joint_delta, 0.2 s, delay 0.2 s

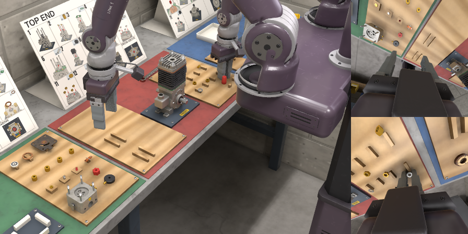R joints 11 52 42 81 0 5 10, 397 -254 884, 0 0 -100, -34 -94 0, 15. L joints 20 33 30 94 0 23 1, 422 317 1035, 0 0 -100, 34 -94 0, 68. Torso joints 898. Base. Camera -291 1036 1771, 46 -66 -59, -82 -58 2

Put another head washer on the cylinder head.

R441385498584496531562493 L501500500500501500499500 B500500500
